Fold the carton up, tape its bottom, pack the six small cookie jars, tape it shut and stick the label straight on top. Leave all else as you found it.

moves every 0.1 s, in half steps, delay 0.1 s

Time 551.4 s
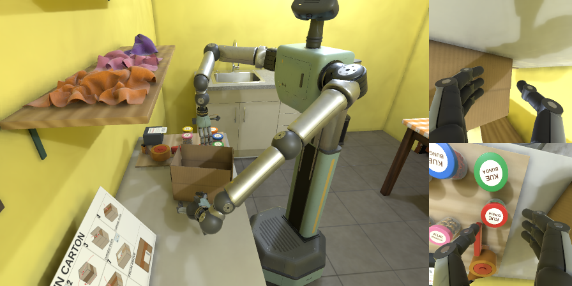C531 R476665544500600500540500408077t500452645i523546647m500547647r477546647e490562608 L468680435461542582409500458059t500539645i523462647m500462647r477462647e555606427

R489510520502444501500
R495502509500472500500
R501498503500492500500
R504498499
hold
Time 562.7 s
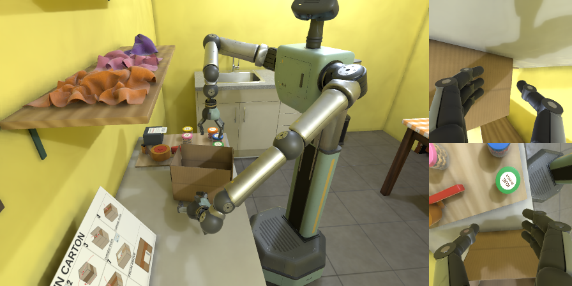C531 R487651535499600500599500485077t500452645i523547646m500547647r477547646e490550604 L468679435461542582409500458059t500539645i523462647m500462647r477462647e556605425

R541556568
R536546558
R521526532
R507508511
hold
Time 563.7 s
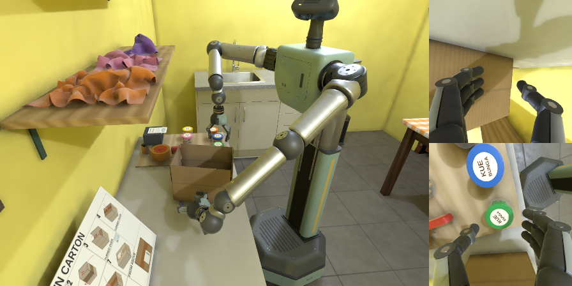C531 R497666553500600500599500486077t500452645i523547646m500547647r477547646e494559617 L468679436461542582409500458059t500539645i523462647m500462647r477462647e556605425

R501498496
hold
hold
hold
R500528500
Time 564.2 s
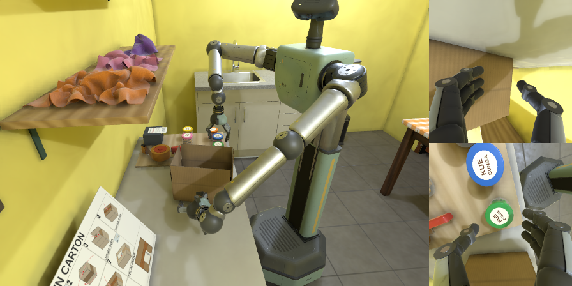C531 R497666553500600500599500486077t500452645i523547646m500547647r477547646e494559617 L468679436461542582409500458059t500539645i523462647m500462647r477462647e556605425

R497556501
R497558501
R499544502e496536499
R502524501e499528502
hold
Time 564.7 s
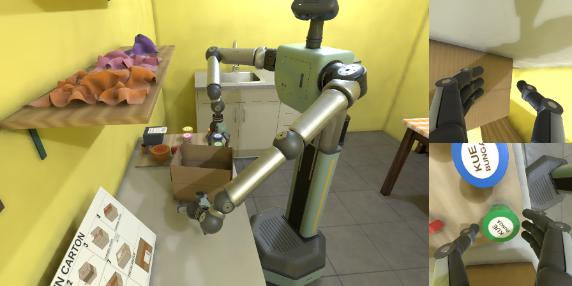C531 R496678553500600500599500486077t500452645i523547646m500547647r477547646e493567615 L468679435461542582409500458059t500539645i523462647m500462647r477462647e556605425

hold
Rt500503500i500498500m500499500r500498500
R502498501t500506500i500494500m500495500r500494500
Rt500509500i500491500m500492500r500491500
Rt500511500i500489500m500489500r500489500
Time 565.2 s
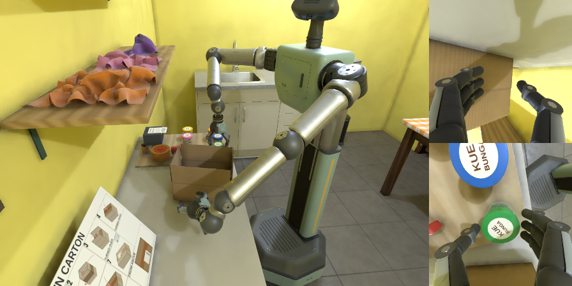C531 R496679553500600500599500486074t500453645i523545646m500546647r477545646e493568615 L468679436461542582409500458059t500539645i523462647m500462647r477462647e556605425

Rt500501500i500499500m500499500r500499500
Rt500505500i500499500m500498500r500499500
Rt500511499i500497500m500494500r500497500
Rt500515498i500494500m500492499r500494500
Rm500491499
Rt500515497i500492499m500485498r500492499
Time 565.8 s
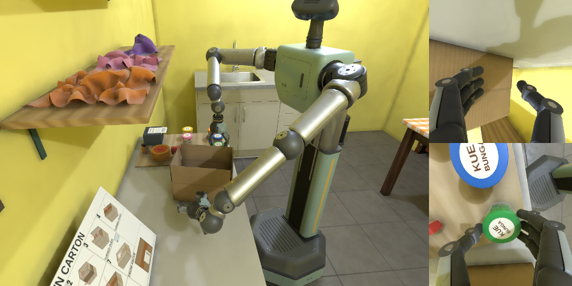C531 R496679553500600500599500486063t500461645i523537646m500542647r477537646e493568615 L468679436461542582409500458059t500539645i523462647m500462647r477462647e556605425

Rt500515497i500492499m500484498
Ri500492499
Rt500516497
R502490501
R501452498
R496412494
R478402478
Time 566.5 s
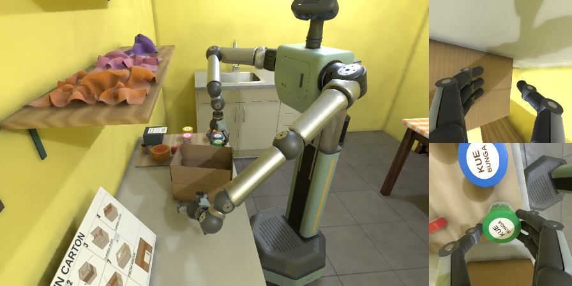C531 R496672553500600500599500486062t500462645i523535647m500541647r477534646e493566616 L468679436461542582409500458059t500539645i523462647m500462647r477462647e556605425

R460410460
R463424438e482452446
R477428421e479446428
R497428417e485438417
R510426415e490438419
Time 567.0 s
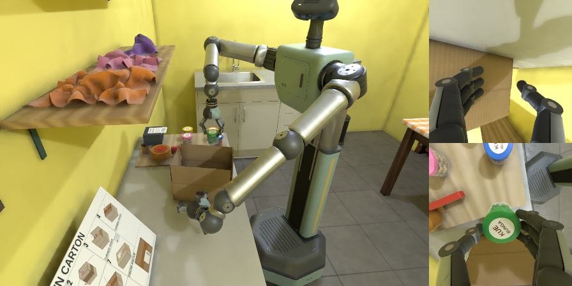C531 R488652540500600500599500485062t500462645i523535647m500541647r477534646e491553608 L468679436461542582409500458059t500539645i523462647m500462647r477462647e556605425

R516428419e498438420
R512428416e506432416
R503438413
R495452406
R490472400
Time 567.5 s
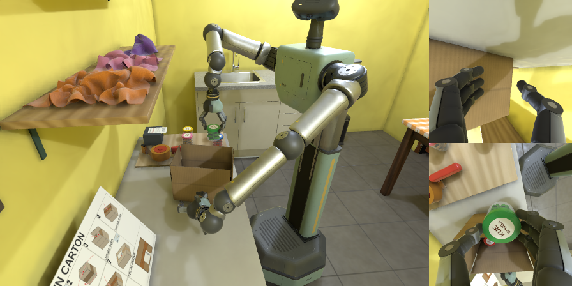C531 R490631514500600500599500485062t500462645i523535647m500541647r477534646e491536585 L468679435461542582409500458059t500539645i523462647m500462647r477462647e556605425

R487488395
R487496391e515504389
R487498391e522506387
R486500393e528512387
R487500397499498502500
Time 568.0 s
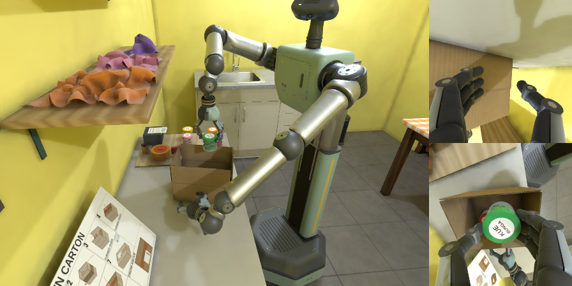C531 R487629487501600501599499485062t500462645i523535647m500541647r477534646e495535557 L468679435461542582409500458059t500539645i523462647m500462647r477462647e556605425

R488498412
R490496432
R495498463
R499498491
hold
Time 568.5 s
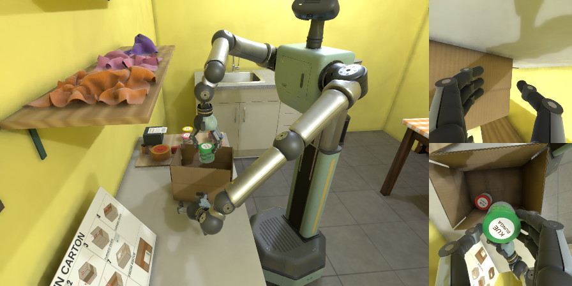C531 R485630465501600501599499486061t500462645i523535647m500541647r477534646e503539535 L468680435461541582409500458059t500539645i523462647m500462647r477462647e556605425

R500496506
R501496503499500502500
hold
R503522505
R502566507
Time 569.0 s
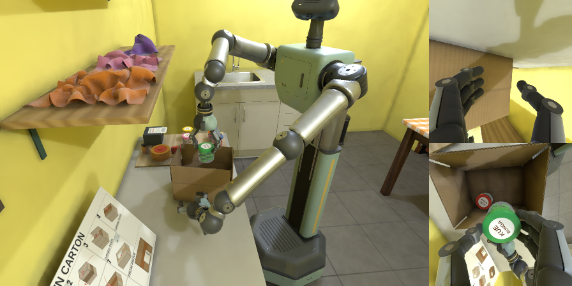C531 R484630465500600500599500486061t500462645i523535647m500541647r477534646e503538535 L468679435461541582409500458059t500539645i523462647m500462647r477462647e556605425

R501596509
R500604506
R501604503
R503602503
R505596504e504562482
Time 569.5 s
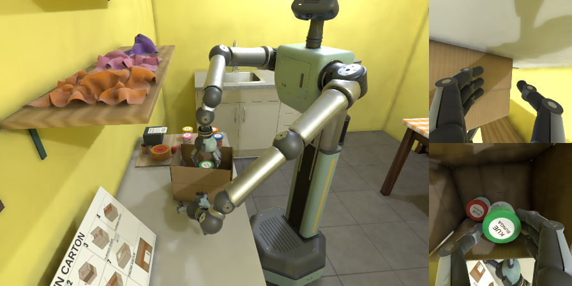C531 R484657465500600501599500486061t500462645i523535647m500541647r477534646e500553533 L468680435461542582409500458059t500539645i523462647m500462647r477462647e556605425

R503584503e506556481
R492560504e507546485
R479524506e504524493 Le498502508
R470502509e504512495
R468496509e504508493
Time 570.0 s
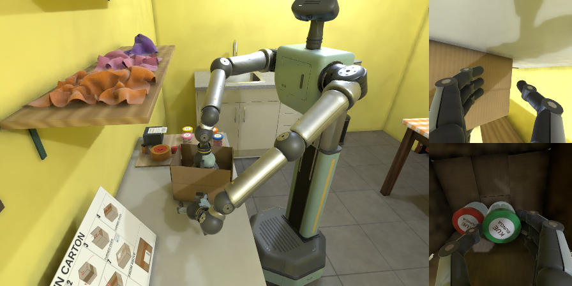C531 R482674466500600501599500486061t500462645i523535647m500541647r477534646e502566529 L468679435461542582410500457059t500539645i523462647m500462647r477462647e557605423

R468498509e504514495 Le498504508
R467494506497500501500e501518496
R490498505e503516497 Le496504513
R533504502
R565504494
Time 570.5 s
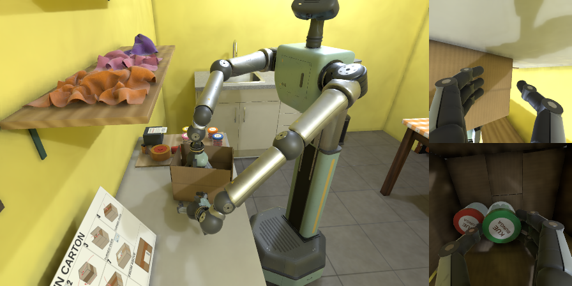C531 R475674467500600500599500485061t500462645i523535647m500541647r477534646e501568530 L468680435461542582409500458059t500539645i523462647m500462647r477462647e556605425

R572502492
R567506494
R556512497
R537518497501500498500
R517524499
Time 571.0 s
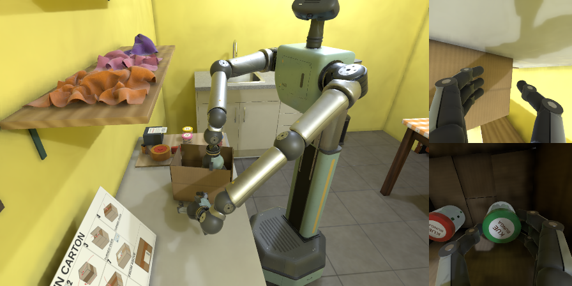C531 R492676464499600500599501486061t500462645i523535647m500541647r477534646e501569530 L468679435461541582409500458059t500539645i523462647m500462647r477462647e556605425

R504520501t500508499i500496500m500492500r500497500
R501508504t500501500i500499500m500500501r500499500
Rt500499500i500501500m500501500r500501500
hold
Rt500499500i500501500m500501500r500501500
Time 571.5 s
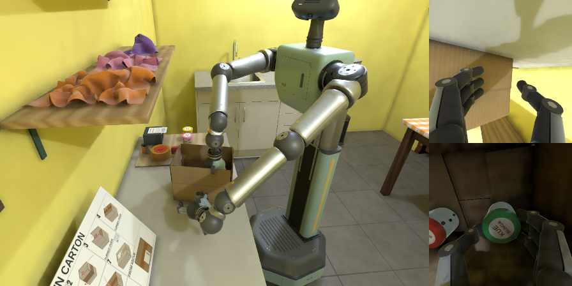C531 R493680464500600500599500486064t500460645i523536647m500542647r477535647e502572529 L468679435461542582409500458059t500539645i523462647m500462647r477462647e556605425

Ri500502500m500501500r500502500
Rt500495500i500506500m500505500r500506500
Rt500494500i500507500r500508500
Rt500496500
Rm500501500
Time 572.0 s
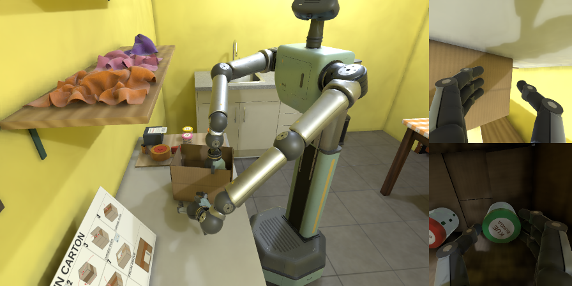C531 R493680464500600500599500486073t500456645i523542647m500547647r477541647e502572529 L468679435461542582409500458059t500539645i523462647m500462647r477462647e556605425

Rm500499500
Rm500498500
Rm500497500
Rm500497500
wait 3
R501498504
hold
R501498504
hold
hold
R501454503
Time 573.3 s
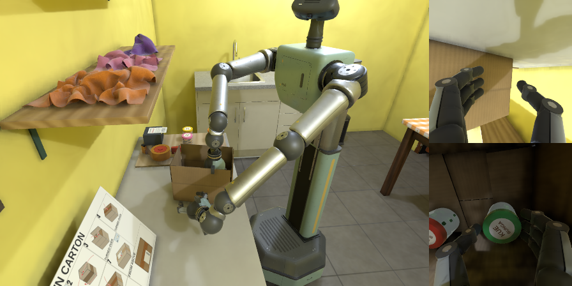C531 R493680465500600500599500486071t500455645i523543647m500544647r477543647e502572529 L468679435461542582409500458059t500539645i523462647m500462647r477462647e556605425

R503408503
R501386504
R503388505
R503392503e504432508
R502394507t500498500i500502500m500501500r500502500
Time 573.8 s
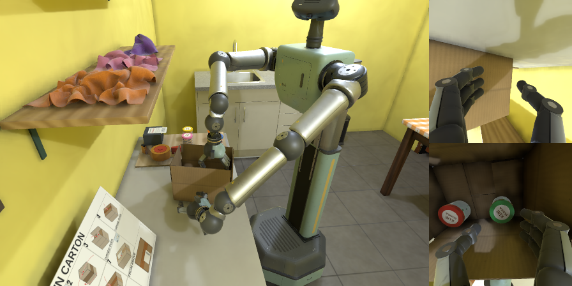C531 R493658465500600500599500486071t500455645i523543647m500544647r477543647e499558533 L468679435461541582409500458059t500539645i523462647m500462647r477462647e556605425

R502408532t500496500i500504500m500503500r500504500e495434534
R505430564e485436558
R506464592501502498500e475458578
R508488607
R508500612
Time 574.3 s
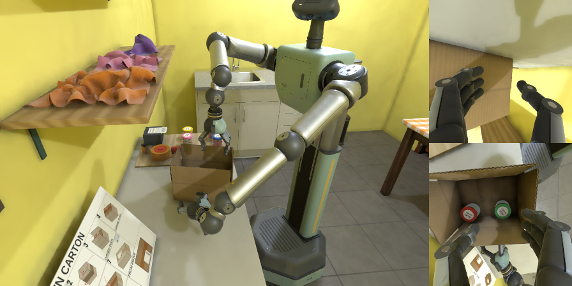C531 R493637476499600500599500485077t500452645i523547647m500546647r477547647e496541547 L468679435461541582409500458059t500539645i523462647m500462647r477462647e557605424

R509502610
R509502610
R506502611e490496598
R501506609e497496596
R494512605501500498500
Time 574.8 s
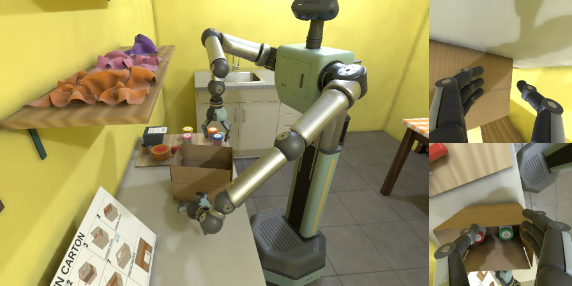C531 R494638506499600500599501485077t500452645i523547647m500547647r477547647e490539575 L468679435461542582409500458059t500539645i523462647m500462647r477462647e557605424

R482526601
R473540596
R470546593
R473546592
R480546594
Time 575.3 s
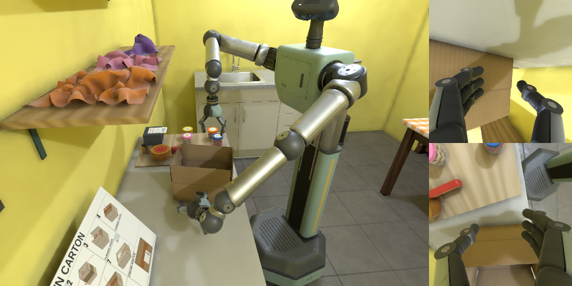C531 R489646533500600500599500485077t500452645i523547647m500547647r477547647e491545601 L468679436461542582409500458059t500539645i523462647m500462647r477462647e557605424

R490542596
R509538597
R528536595
R542536591
R544534586
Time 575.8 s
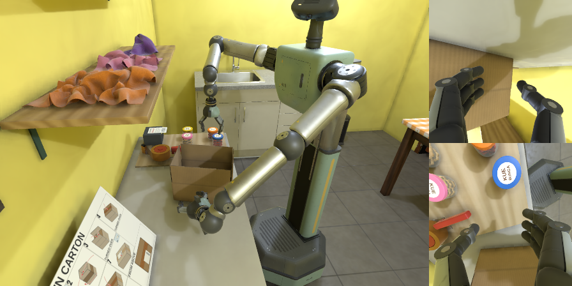C531 R488658560500600500599500486077t500451645i523547647m500547647r477547647e499554625 L468679436461542582409500458059t500539645i523462647m500462647r477462647e557605424

R534532576e552538573
R525528567e550542560
R512516540e529526533
R506504513
hold
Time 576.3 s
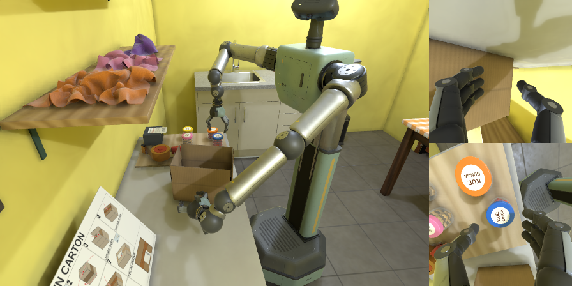C531 R496666579500600500599500486077t500451645i523547647m500547647r477547647e512564643 L468679436461542582409500458059t500539645i523462647m500462647r477462647e557605424

hold
hold
hold
R503498499
R503498497
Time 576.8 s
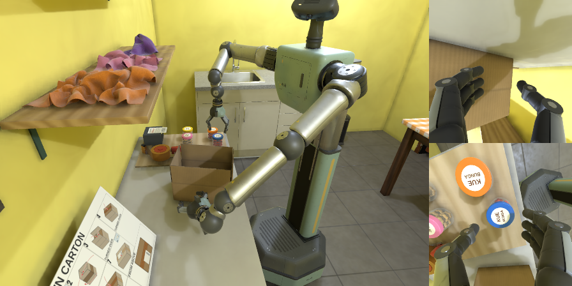C531 R496666579500600500599500486077t500452645i523547647m500547647r477547647e512564643 L468679436461542582409500458059t500539645i523462647m500462647r477462647e557605424

hold
hold
hold
R502530501
R501558503
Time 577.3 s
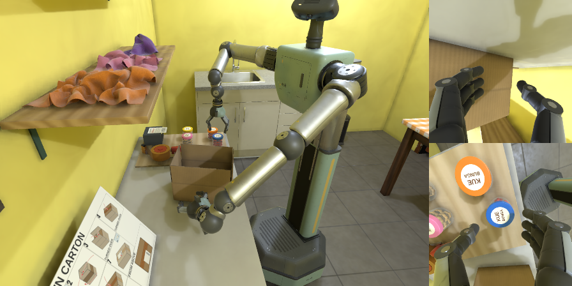C531 R496666579500600500599500486077t500452645i523547647m500547647r477547647e512564643 L468679436461542582409500458059t500539645i523462647m500462647r477462647e557605424

R501558503499502502500e492528493
R502542501
R504522499
R503504499
hold
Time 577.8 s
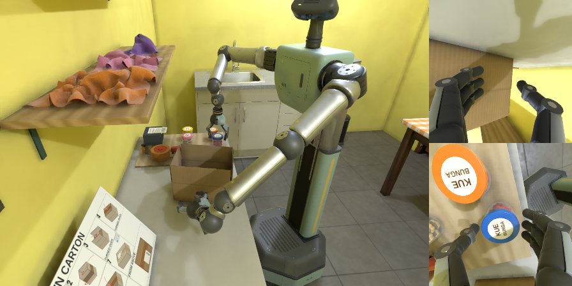C531 R496679579500600500599500485077t500451645i523547647m500547647r477547647e510569641 L468679436461542582409500458059t500539645i523462647m500462647r477462647e556605424

Rt500502500i500498500m500499500r500498500
Rt500506500i500495500m500496500r500495500
Rt500509500i500492500m500492500r500491500
Rt500511500i500489500m500490500r500489500
Rt500506500i500495500m500494500r500499500
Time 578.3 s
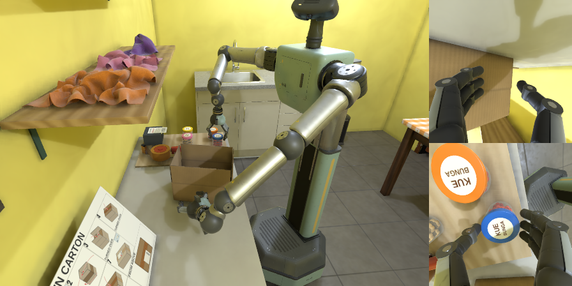C531 R496679579500600500599500485067t500457645i523541647m500542647r477541647e510569641 L468679436461542582409500458059t500539645i523462647m500462647r477462647e557605424

Rm500499500r500499500
Rt500509499i500498500m500496499r500497500
Rt500515497i500495499m500492498r500493499
hold
Rt500515497i500492499m500485498r500492499
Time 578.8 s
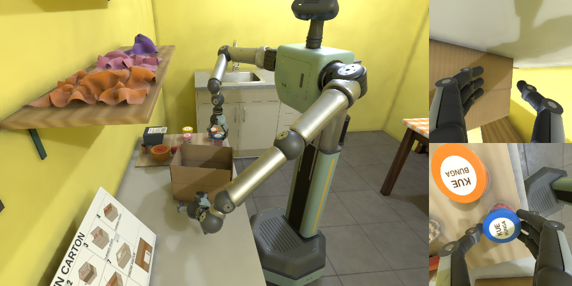C531 R496679579500600500599500485062t500463645i523536646m500542647r477535646e510569641 L468679436461542582409500458059t500539645i523462647m500462647r477462647e557605424

Ri500491499m500484498
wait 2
R498452499
R489408496
R464400486
R442418471
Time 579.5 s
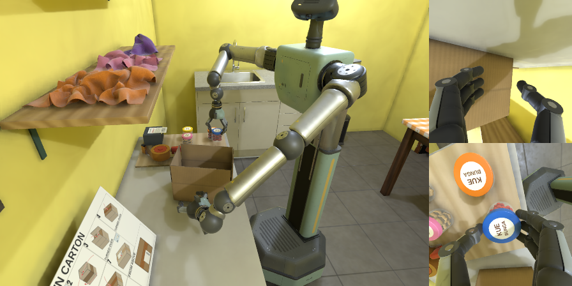C531 R493667578500600500599500485061t500462645i523535646m500541646r477534646e512567643 L468679436461542582409500458059t500539645i523462647m500462647r477462647e557605424

R438436444
R450448421e438464424
R473454407502498501500e439454415
R496454400e447448411
R513452399500500500500e455444404
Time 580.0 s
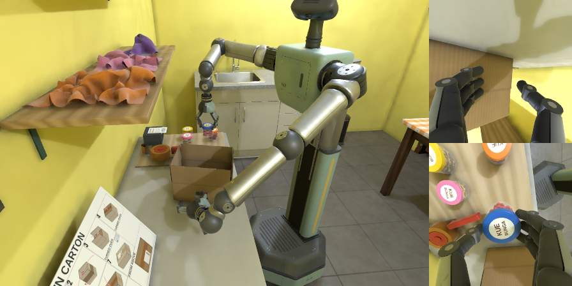C531 R481651559500600500599500485061t500462645i523534646m500541646r477534646e501557628 L468680436461542582409500458059t500539645i523462647m500462647r477462647e556605425

R519450401e465442405
R520450404e473450407
R518448405e482446404
R509448406e490448407
R501450404e493462403
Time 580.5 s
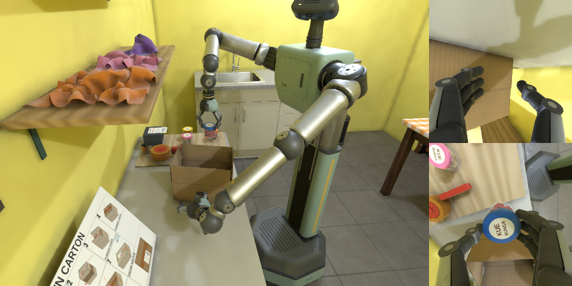C531 R485639535500600500599500485061t500462645i523534646m500541646r477534646e492542603 L468679435461542582409500458059t500539645i523462647m500462647r477462647e556605424

R493456399e494476401
R487466397e497484398
R483480396
R480492393499498502500
R480498393
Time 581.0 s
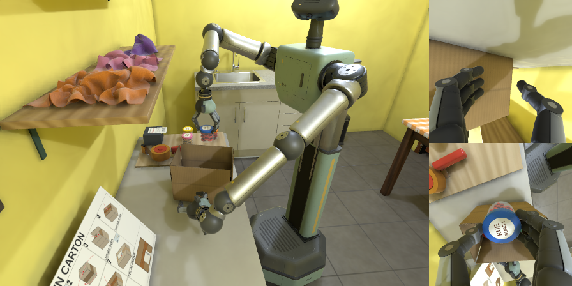C531 R482629507500600500599500485061t500462645i523534646m500541646r477534646e491535577 L468679435461542582409500458059t500539645i523462647m500462647r477462647e556605425

R480498393
R481498395
R480498399
R484498413
R486498432
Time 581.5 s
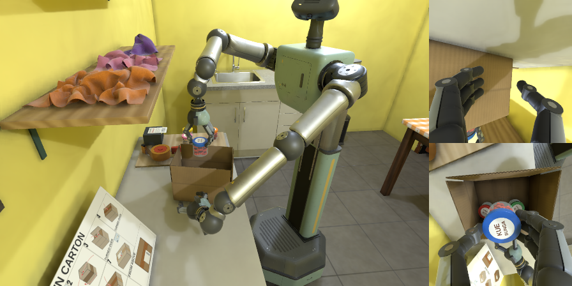C531 R477630474501600501599499485061t500462645i523534646m500541646r477534646e498538546 L468679435461542582409500458059t500539645i523462647m500462647r477462647e557605424

R493496464
hold
hold
R500498506499500502500
R501498504499500502500
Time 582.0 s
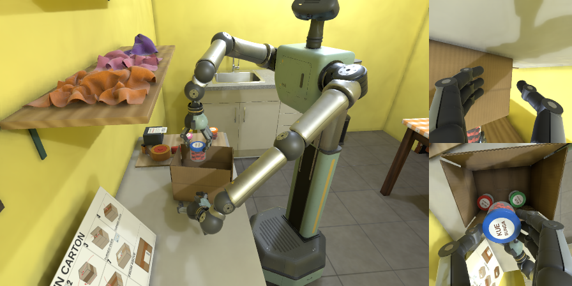C531 R475629467500600500599500485061t500462645i523534646m500541646r477534646e502541535 L468679435461542582409500458059t500539645i523462647m500462647r477462647e556605424

hold
hold
hold
hold
R502498507
R501500509
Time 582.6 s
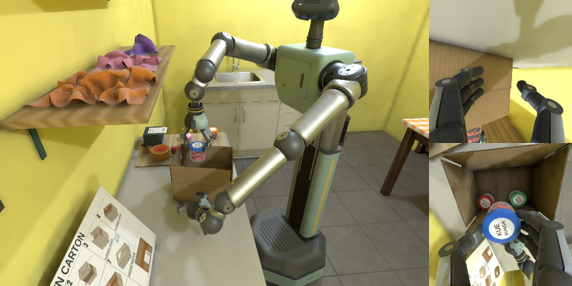C531 R475629467500600500599500485061t500462645i523534646m500541646r477534646e502541535 L468679435461542582409500458059t500539645i523462647m500462647r477462647e557605424

hold
hold
R503506503
R506542502
R507582498e497546482
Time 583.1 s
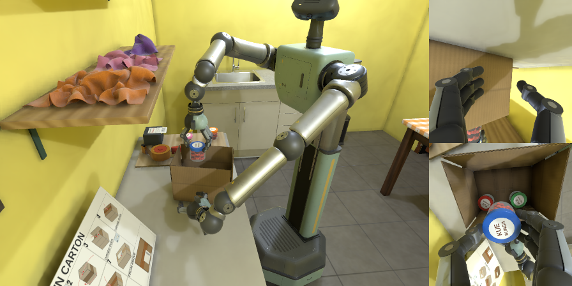C531 R475630467500600500599500485061t500462645i523534646m500541646r477534646e502541536 L468679435461542582409500458059t500539645i523462647m500462647r477462647e557605424

R504602499
R502602501
R503604503
R503602505
R503592505
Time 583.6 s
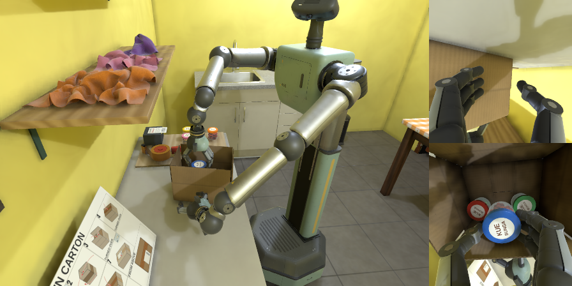C531 R476657467500600501599500485061t500462645i523534646m500541646r477534646e500556532 L468680435461542582409500458059t500539645i523462647m500462647r477462647e557605424

R503574503
R516542501
R527512500
R534496498
R534496498
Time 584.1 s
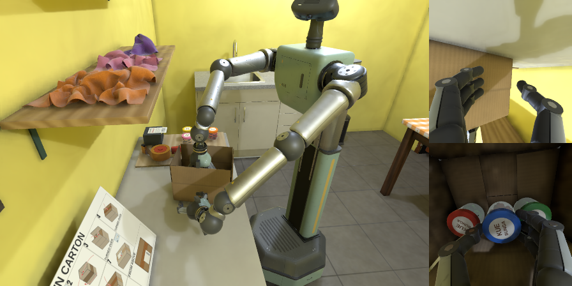C531 R478674466500600501599500485061t500462645i523534646m500541646r477534646e501567530 L468680435461542582409500458059t500539645i523462647m500462647r477462647e557605424

R534498498
R527498500
R499504504
R470512507
R472520508
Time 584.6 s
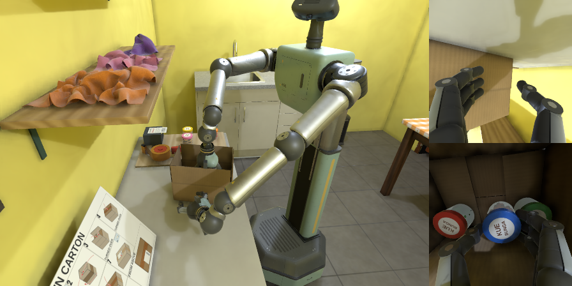C531 R484674466499600500599501485061t500462645i523534646m500541646r477534646e501567530 L468679435461541582409500458059t500539645i523462647m500462647r477462647e557605424

R487524506
R497522503
R501518503t500512498i500495499m500489499r500496499
R503510503t500504500i500498500m500496500r500499500
Rt500499500i500501500m500501500r500501500
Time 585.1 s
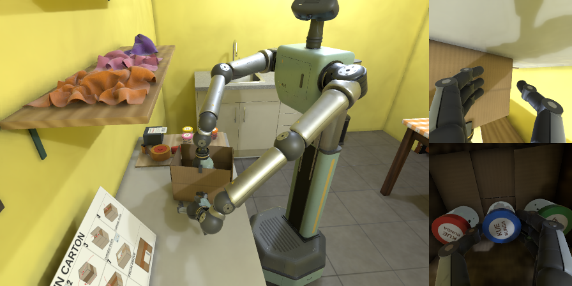C531 R480680466500600501599500485061t500462645i523534646m500541646r477534646e502572529 L468679435461542582409500458059t500539645i523462647m500462647r477462647e557605424

R501500504
Ri500501500m500501500r500501500
Rt500499500i500501500m500501500r500501500
R503498503t500497500i500503500m500503500r500504500
Rt500494500i500509500m500507500r500509500
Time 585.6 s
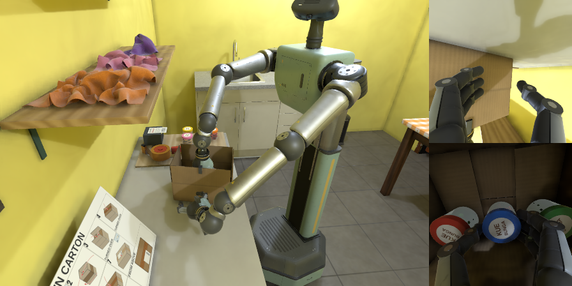C531 R480681466500600500599500485065t500460645i523536646m500543647r477535646e502573528 L468679435461542582409500458059t500539645i523462647m500462647r477462647e557605424

Ri500507500m500507500r500508500
Rt500497500m500507500
hold
hold
Rm500504499
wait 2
R503454503m500504500
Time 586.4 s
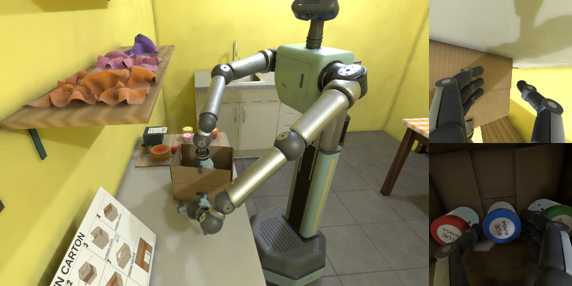C531 R480681466500600500599500485075t500455645i523543646m500548647r477543646e502573529 L468679435461542582409500458059t500539645i523462647m500462647r477462647e557605424

R503410503e490440511
R501390504m500500501e491428514
R503392505m500496500e496430513
R501396504m500495500e501438511
R500396506t500497500i500503500m500498500r500503500e506438508
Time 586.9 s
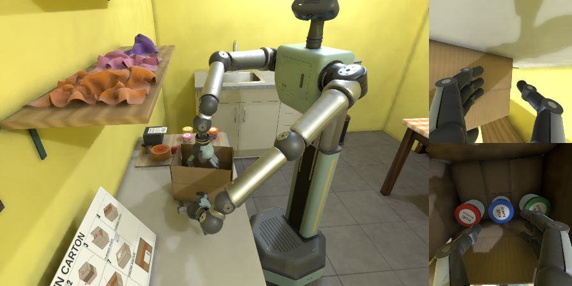C531 R480663466499600500599501485078t500455645i523543646m500551647r477543646e500558533 L468679435461541582409500458059t500539645i523462647m500462647r477462647e557605424

R498404525501496498500t500496500i500504500r500504500
R495420547501490498500m500499500
R490450577501484498500m500499500
R487484599501480498500
R487500607500480500500
